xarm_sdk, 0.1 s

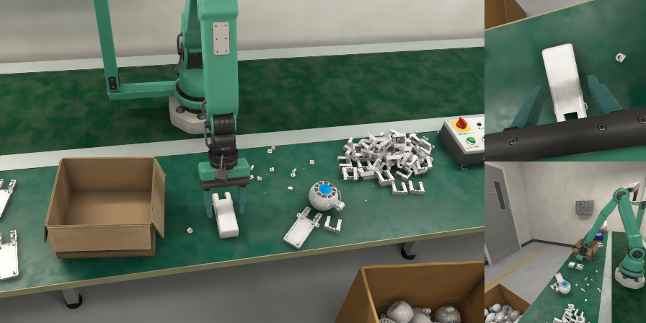R 378 10 28, 37 1 -93, 0 -100 -1, 65. Camera 1070 -160 952, -66 19 -73, 20 98 7
arm.set_servo_cartesian([377.6, 10.2, 28.5, -179.4, -21.7, 0.0])
arm.set_gripper_position(501)

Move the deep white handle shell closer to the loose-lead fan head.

arm.set_servo_cartesian([379.9, 10.1, 23.5, -179.6, -21.9, 0.0])
